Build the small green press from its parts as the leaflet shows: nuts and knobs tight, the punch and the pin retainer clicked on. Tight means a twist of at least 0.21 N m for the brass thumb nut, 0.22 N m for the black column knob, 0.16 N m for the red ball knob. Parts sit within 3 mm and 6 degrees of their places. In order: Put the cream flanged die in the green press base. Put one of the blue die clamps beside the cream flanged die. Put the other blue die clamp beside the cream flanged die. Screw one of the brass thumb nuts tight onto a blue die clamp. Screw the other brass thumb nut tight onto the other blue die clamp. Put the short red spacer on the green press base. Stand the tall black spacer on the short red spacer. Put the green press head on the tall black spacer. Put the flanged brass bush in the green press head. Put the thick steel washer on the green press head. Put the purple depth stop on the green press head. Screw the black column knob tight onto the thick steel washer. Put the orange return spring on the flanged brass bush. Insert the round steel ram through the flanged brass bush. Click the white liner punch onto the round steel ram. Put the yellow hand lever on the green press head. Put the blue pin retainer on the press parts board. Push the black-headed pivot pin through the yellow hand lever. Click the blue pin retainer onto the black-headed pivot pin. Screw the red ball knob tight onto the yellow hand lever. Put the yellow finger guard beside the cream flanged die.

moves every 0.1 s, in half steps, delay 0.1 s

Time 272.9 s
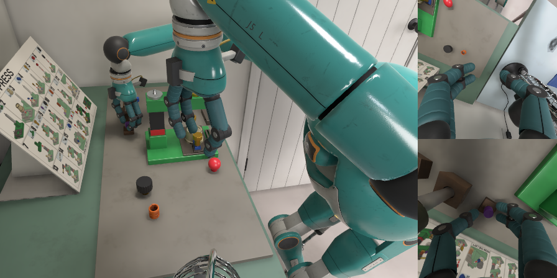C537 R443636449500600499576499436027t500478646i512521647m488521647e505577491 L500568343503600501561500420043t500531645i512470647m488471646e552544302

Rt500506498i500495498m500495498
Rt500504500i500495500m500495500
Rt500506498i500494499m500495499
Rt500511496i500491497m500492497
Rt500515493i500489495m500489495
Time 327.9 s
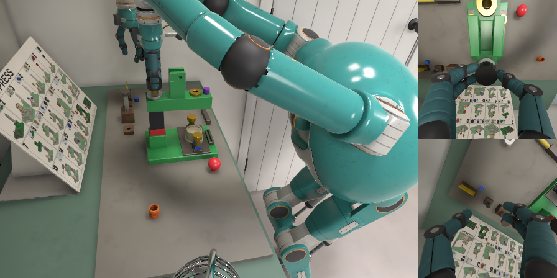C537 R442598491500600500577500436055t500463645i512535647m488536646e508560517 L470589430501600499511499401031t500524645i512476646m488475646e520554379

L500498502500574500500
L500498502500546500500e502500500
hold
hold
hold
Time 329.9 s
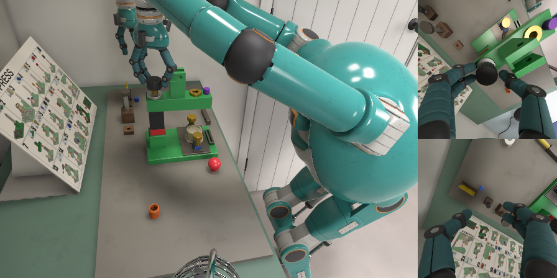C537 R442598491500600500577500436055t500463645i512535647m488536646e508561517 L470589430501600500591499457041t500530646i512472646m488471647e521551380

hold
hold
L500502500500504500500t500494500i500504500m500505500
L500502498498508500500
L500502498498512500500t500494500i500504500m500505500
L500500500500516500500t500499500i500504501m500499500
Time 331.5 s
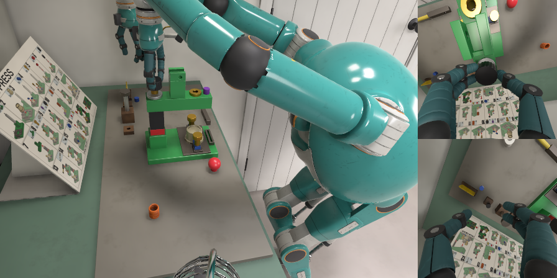C537 R442597491500600500577500436055t500463645i512535647m488536646e508561517 L470589430500600499488499401031t500524645i512476646m488475646e520554380

L500500502500544500500
L500500502500518500500
L500498504
hold
L500498504500498500500t500483495i500512497m500512497
L500498504502494500500t500494498i500504499m500504499
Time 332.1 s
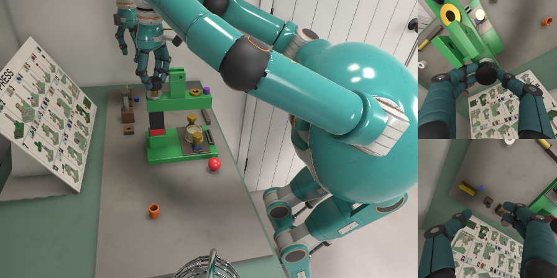C537 R442597491500600500577500436055t500463645i512535647m488536646e508561517 L470589430500600499461499408030t500524645i512476646m488475646e520554379

L500498506502486500500t500501500i500499500m500499500
L500498506502470498500t500502500i500498500m500498500
L500498504500452498500t500502500i500496500m500496500
L502500502500432498500t500502499i500496500
L504500502500416500500e504490498
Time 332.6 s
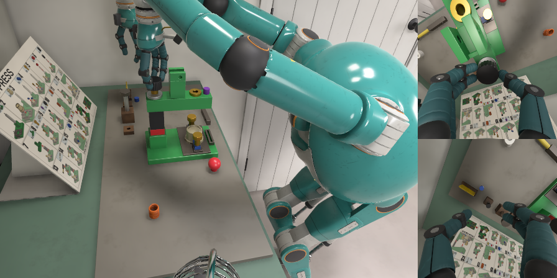C537 R442598491500600500577500436055t500463645i512535647m488536646e508561517 L469589430500600499481499402037t500528646i512474646m488474647e520554380

L502500500500408500500t500500499i500499500
L500500500500408498500
L500500500500410498500e504490502
L500500500500412498500
L500500500500416498500
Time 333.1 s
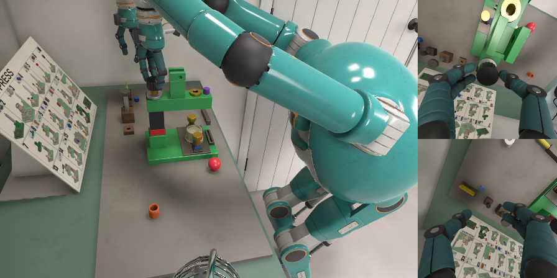C537 R442598491500600500577500436055t500463645i512535647m488536646e508561517 L470589431501600500558499419040t500529645i512472646m488471647e521552380

L500502500500426498500t500501500
L500500500500454500500i500499500
hold
Lt500501501
hold
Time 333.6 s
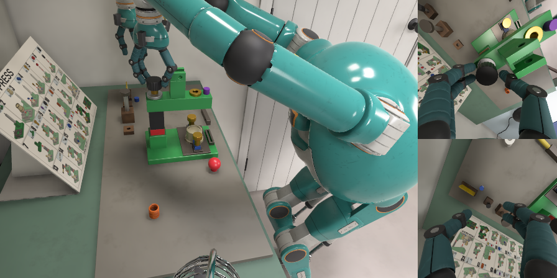C537 R442598491500600500577500436055t500463645i512535647m488536646e508561517 L470589430501600500591499458041t500530645i512471646m488471647e521551380

hold
L502500500500504500500t500496500i500504500m500504500
L502502498498508500500t500494500m500505500
L500502498498512500500i500504500m500505500
L500500500500518500500t500494500i500504500m500501500e502496502
L500500500500532500500t500499500i500500501m500501500
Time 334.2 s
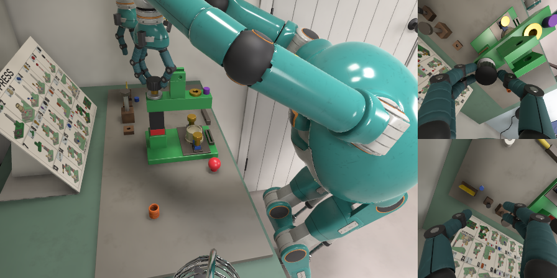C537 R442598491500600500577500436055t500463645i512535647m488536646e508561517 L470589430501600499588499453035t500526646i512474646m488474647e521552380

L500500500500548500500t500491497i500505499m500507498
L500500500500566500500t500483494i500512496m500514496
L500500500500578502500t500478491i500517494m500518494
L498500500500584502500e498502500
L498500500500586500500t500480492i500514496m500516495
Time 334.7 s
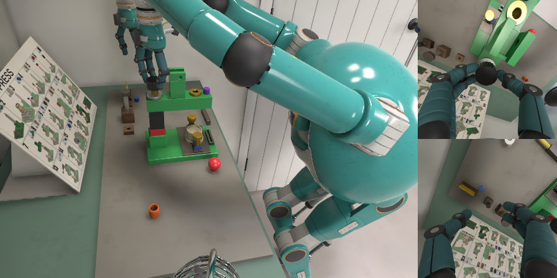C537 R442598491500600500577500436055t500463645i512535647m488536646e508561517 L470589430501600499556499417031t500524645i512476646m488475646e520553380

L498498502502586500500t500478492i500515496m500518495
L498498502502584500500
L500498502500582502500e498502500
L500500502500574502500
L500500502500546500500
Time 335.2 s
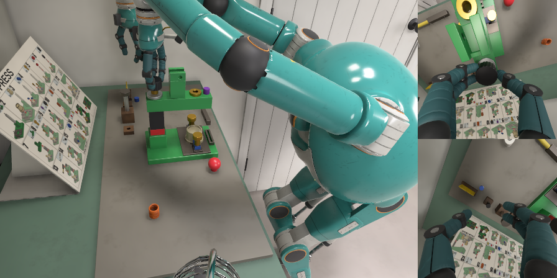C537 R442597491500600500577500436055t500463645i512535647m488536646e508561517 L470589430500600499481499402030t500524645i512477646m488475646e520554379

hold
hold
hold
L500498504502494500500t500489497i500507498m500509498
L500498506502486502500t500499500i500501500m500501500
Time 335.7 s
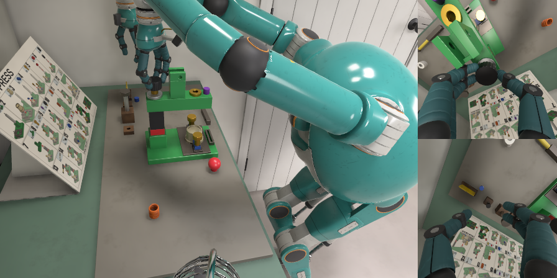C537 R442598491500600500577500436055t500463645i512535647m488536646e508561517 L470589430500600498462499408030t500524645i512477646m488476646e520555380

L500498504502470502500t500501500i500498500m500498500
L500498504500452500500t500502500i500497500m500497500
L500500502500432498500t500502500i500496500m500496500e504490504
L500500502500416498500t500502499
L500498500500410498500t500501499
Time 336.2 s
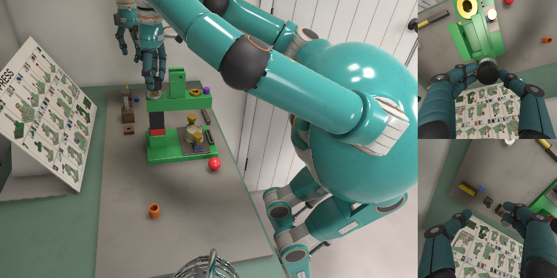C537 R442598491500600500577500436055t500463645i512535647m488536646e508561517 L470589430500600499495499400038t500529646i512474646m488473647e520554380

L502500500500410498500
L500500500500410500500i500499500e506490498
L500500500500412500500
L502500500502416498500t500501500i500499500
L500500500502426498500
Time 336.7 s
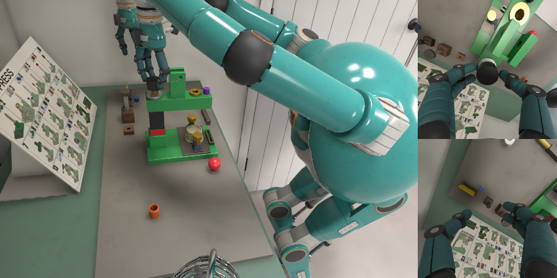C537 R442598491500600500577500436055t500463645i512535647m488536646e508561517 L470589430500600499570499429041t500530645i512472646m488471647e521552380

L500500500500454500500i500499500
hold
hold
hold
hold
L500502500500504498500t500496500i500505500m500505500
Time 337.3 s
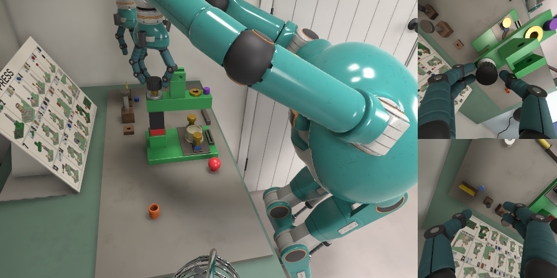C537 R442597491500600500577500436055t500463645i512535647m488536646e508561517 L470589430500600500591500458042t500530645i512471646m488471647e521551379

L500502498500508498500
L500502498500512500500t500496500m500505500e502496498
L500500498500518500500t500496500i500505500m500501500
L500500498500532500500t500501500i500505500
L500500500500548500500t500497499i500503499m500505499
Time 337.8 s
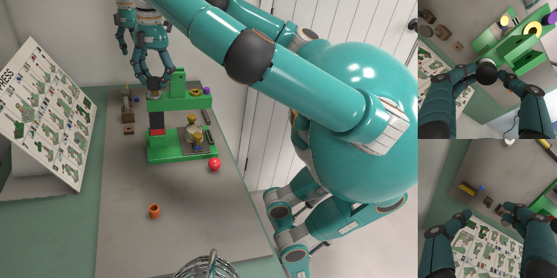C537 R442597491500600500577500436055t500463645i512535647m488536646e508561517 L470589430501600500586499450035t500527645i512475647m488474647e521551380

L500500500500564502500t500489497i500509497m500511497
L500500500500578502500t500484495i500512496m500513496e498502500
L500500500500584502500
L500500500500586502500t500485495i500512496m500512496
L500500500500586500500t500484495m500513496
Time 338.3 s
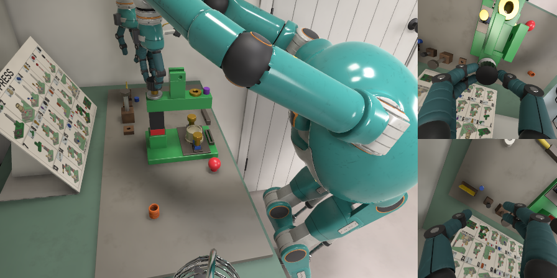C537 R442597491500600500577500436055t500463645i512535647m488536646e508560517 L470589430501600499542499409031t500525645i512477646m488476646e520553380

L500500500500584500500i500513496e498504502
L500500500500582502500
L500500500500574502500t500483494
L500500500500544500500i500513496m500514496
L500500500500516500500i500514496
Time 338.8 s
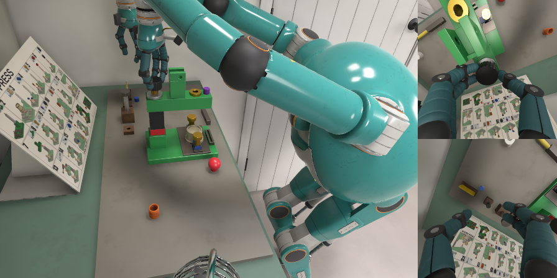C537 R442598491500600500577500436055t500463645i512535647m488536646e508561517 L470589430500600499468499405031t500525645i512477646m488476646e520555379

Lt500482494
Lm500515496
Lt500486496i500511497m500511497
L500498500502494500500t500495499i500504499m500504499
L500498500502486500500t500501500i500499500m500499500
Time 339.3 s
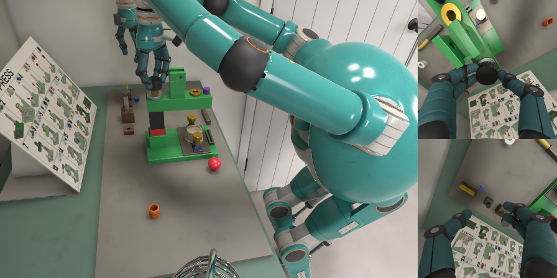C537 R442597491500600500577500436055t500463645i512535647m488536646e508561517 L470589430500600499462499407031t500525645i512477646m488477647e519555379

L500498500500472500500t500502500i500498500m500498500
L500498500500454500500t500503500i500497500m500497500e504492500
L500500500500432498500i500497500
L500500500500418498500t500502500
L500502502500412498500t500501500i500498500m500498500e504492502
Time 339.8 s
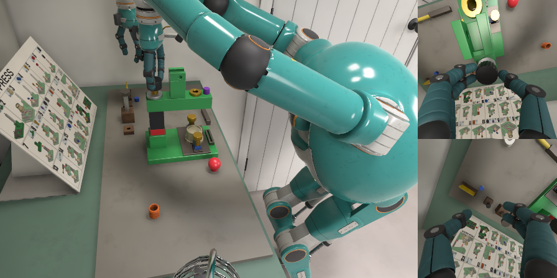C537 R442597491500600500577500436055t500463645i512535647m488536646e508561517 L470589430500600499504499400038t500529645i512473646m488473647e520554379

L502500502500410498500
L502498500500410498500t500501500i500499500
L500500500500412498500i500499500m500499500
L500502500500416498500e506490500
L500502500500426500500
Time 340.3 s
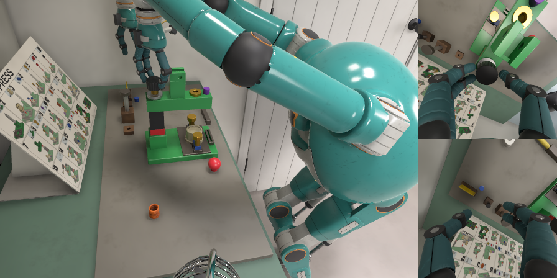C537 R442598491500600500577500436055t500463645i512535647m488536646e508561517 L470589430501600500575499434041t500530645i512472646m488471647e521552380

L500498500500454500500
hold
hold
hold
L502502500498504500500t500496500i500505500m500505500
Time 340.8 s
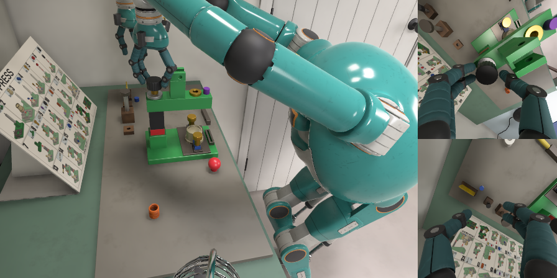C537 R442597491500600500577500436055t500463645i512535647m488536646e508561517 L470589430501600500591499458041t500530645i512471646m488471647e521551380

L502502500498508500500
L500502500500512500500t500496500m500506500
L500502500500518500500t500496500i500501500m500500499
L500500500500532500500i500502499m500503499
L502500500500548500500t500489497i500509498m500509498
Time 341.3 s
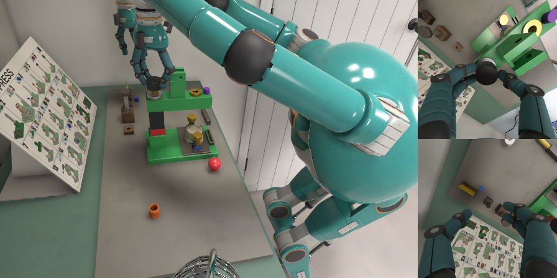C537 R442598491500600500577500436055t500463645i512535647m488536646e508561517 L470589430501600499585499447035t500526645i512475647m488474647e521551380

L500500500500566502500t500482493i500515495m500516495
L500500500500578502500t500480492i500517495m500518495e498502498
L500500500500584500500t500479492i500517495m500518494
L500498500500586500500
L500498500500586500500
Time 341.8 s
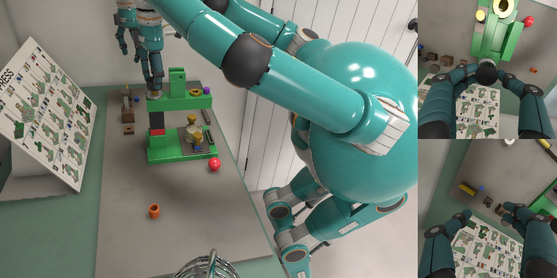C537 R442597491500600500577500436055t500463645i512535647m488536646e508560517 L470589430501600499534499406030t500524645i512477646m488476646e520553379

L500500500500584502500m500518495e500500498
L500500502500582502500
L500498502500574500500
L500500502500546500500
hold
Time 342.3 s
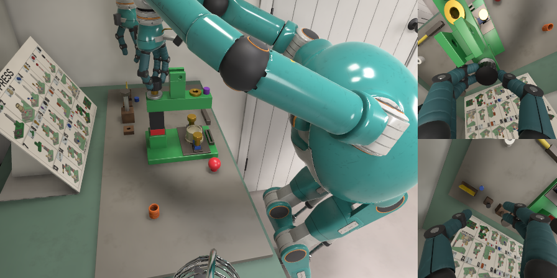C537 R442598491500600500577500436055t500463645i512535647m488536646e508561517 L470589430500600499464499407030t500524645i512477646m488476647e520554379

hold
L500498502502494500500t500484494i500512496m500513496
L500496502502486498500t500495498i500504499m500504499
L500496502500470498500t500501500i500499500m500499500
L500498502500452500500t500502500i500498500m500498500
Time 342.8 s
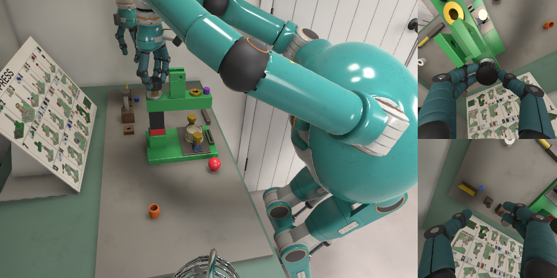C537 R442598491500600500577500436055t500463645i512535647m488536646e508561517 L470589430501600499468500405032t500526645i512477646m488476647e519555379

L500498500500432500500t500502500i500496500m500496500e504490500
L500500500500418498500t500502500i500496500m500496500
L500500500500412498500
L502500500500410498500i500498500m500498500
L500500500498410500500e506488500
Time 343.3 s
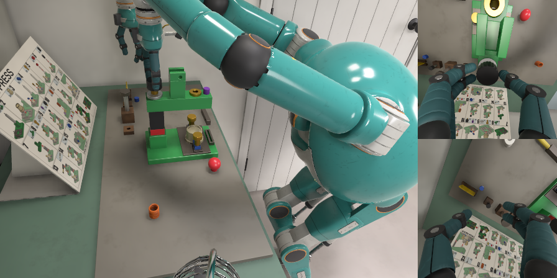C537 R442598491500600500577500436055t500463645i512535647m488536646e508561517 L470589430501600500536499407040t500529645i512473646m488472647e520553380

L500500500498410498500i500499500
L502500502500416498500i500499500
L500502500500426498500t500501500
L500500500500454500500
hold
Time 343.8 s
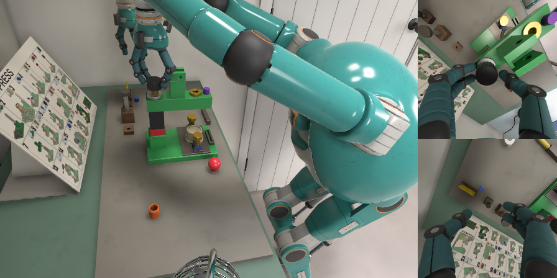C537 R442598491500600500577500436055t500463645i512535647m488536646e508560517 L470589430502600500589498455041t500530645i512471646m488471647e521552380

hold
hold
hold
L500500498500504500500t500495500i500505500m500505500
L500500498500508500500
L500500498500514500500m500505500
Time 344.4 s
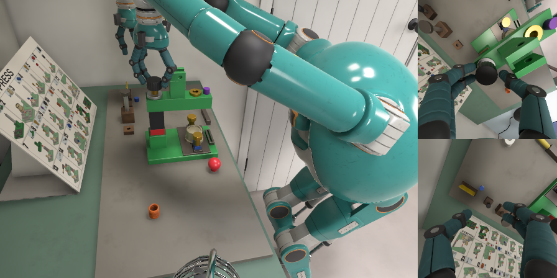C537 R442598491500600500577500436055t500463645i512535647m488536646e508560517 L470589430501600500590499456038t500528645i512473646m488473647e521552380

L500500498500518500500t500495500i500501500m500501500
L500500500500532500500t500493498i500505499m500506498e502500500
L500500500500548502500t500485495i500512497m500512496
L500500500500566502500t500479492i500518494m500518494
L500500500500578500500t500480492e498504502
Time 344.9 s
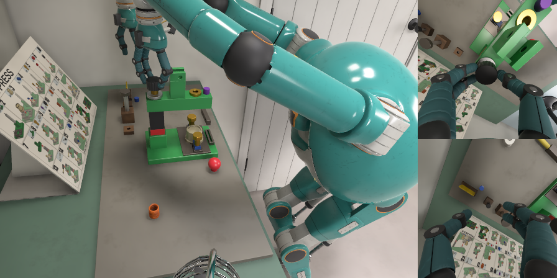C537 R442598491500600500577500436055t500463645i512535647m488536646e508561517 L470589430501600500572499431032t500524645i512475646m488475646e521552379

L500500500500584500500t500480492i500517494m500518494
L500500500500586502500i500517495m500517495
L500500500500586502500
L500500500500584502500e498502500
L500500502500580500500
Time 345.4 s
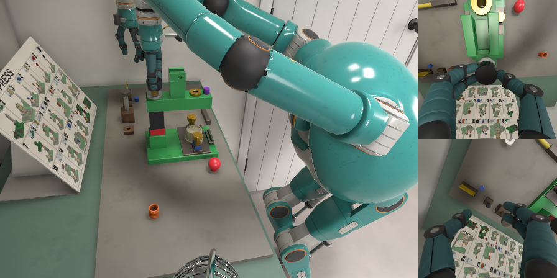C537 R442598491500600500577500436055t500463645i512535647m488536646e508561517 L470589430500600499503499400031t500524645i512476646m488476646e520554379

L500500502500572500500
L500500500500546500500
hold
hold
hold
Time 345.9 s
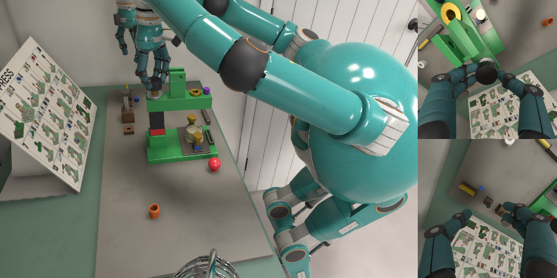C537 R442598491500600500577500436055t500463645i512535647m488536646e508561517 L469589430500600499462499408031t500524645i512476646m488476646e519555380

hold
L502498500500496500500t500489497i500508498m500509498
L504498502500488502500t500501500i500501500m500501500
L504498502500470500500t500502500i500499500m500499500
L502498500502452500500t500502500i500497500m500497500
L502500500500432500500t500502500i500496500m500496500e504490498
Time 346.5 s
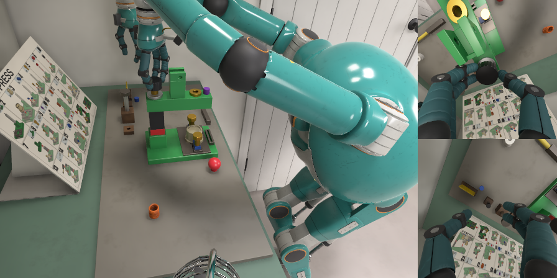C537 R442598491500600500577500436055t500463645i512535647m488536646e508561517 L470589430500600499477499403035t500527645i512476646m488475647e520555379

L502500500500418498500
L500500500500412498500
L500500500500410498500t500501500
L500500500500410500500t500501500i500499500e506488500
L500500500500412500500t500501500
